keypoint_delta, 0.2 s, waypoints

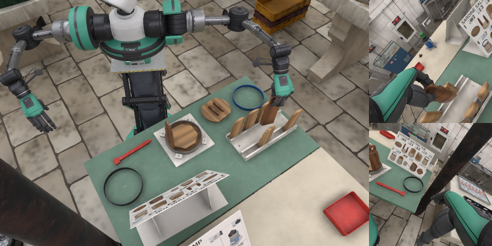R -629 987 680, 15 99 8, 48 0 -88, 96, tips 15 -12 123, 21 106 124, 4 106 125, -13 107 122, -28 104 102. L 360 968 731, 0 100 3, -20 -3 98, 6, tips 15 -37 124, 23 -58 125, 6 -57 126, -10 -42 57, -22 -42 51. Base. Camera 1287, -3 84 54, 100 3 0

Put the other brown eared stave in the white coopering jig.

R500500500t500500500 L446465505505501496495501506t501487495i499506498m500508496r500500500l500500500 B500500500
